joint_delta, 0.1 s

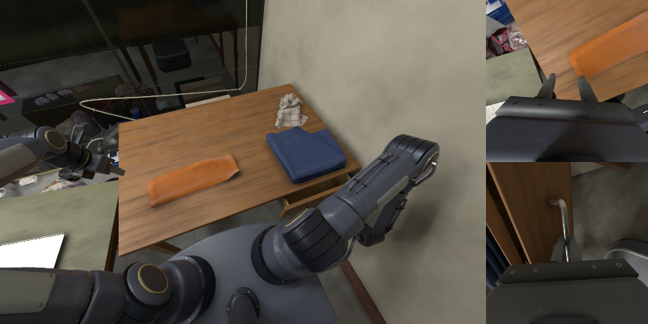R joints 69 60 -32 115 102 72 -99, 185 -468 686, 71 5 -70, -70 -5 -71, 10. L joints 28 13 18 106 -20 47 -28, 452 307 982, 23 -11 -97, -45 -90 0, 45. Torso joints 505. Base. Head -17 57. Camera 39 -22 1505, 51 -16 -84, -30 -96 0

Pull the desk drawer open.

R506499494503498501497490 L500499500501500500500500 B500500500
